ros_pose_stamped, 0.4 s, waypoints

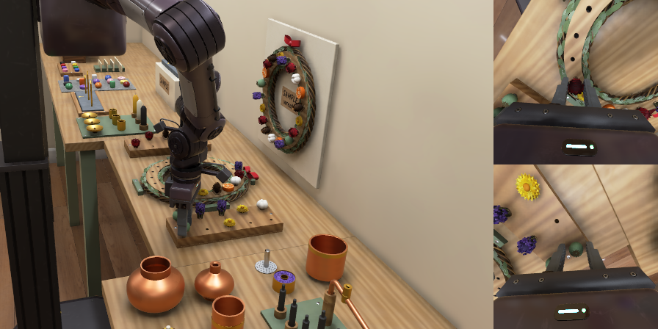R 223 -294 45, 0 1 -100, -48 -87 0, 37. L 284 -108 57, 0 0 -100, 74 67 0, 26. Base. Camera -73 -1307 664, 37 84 -40, 93 -37 7
right_pose: {position: {x: 0.2228, y: -0.2942, z: 0.0451}, orientation: {x: -0.968, y: 0.250, z: 0.002, w: 0.003}}
right_gripper: {position: 0.0369}
left_pose: {position: {x: 0.2839, y: -0.1084, z: 0.0567}, orientation: {x: 0.406, y: 0.914, z: 0.000, w: 0.000}}
left_gripper: {position: 0.0260}
base: {forward: 0.0000, left: 0.0000, turn_left: 0.000}

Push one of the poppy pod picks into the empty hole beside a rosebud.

right_pose: {position: {x: 0.2226, y: -0.2946, z: 0.0425}, orientation: {x: -0.968, y: 0.251, z: 0.002, w: 0.003}}
right_gripper: {position: 0.0000}
left_pose: {position: {x: 0.2839, y: -0.1083, z: 0.0475}, orientation: {x: 0.259, y: 0.966, z: 0.002, w: 0.000}}
left_gripper: {position: 0.0000}
base: {forward: -0.0001, left: 0.0002, turn_left: 0.000}
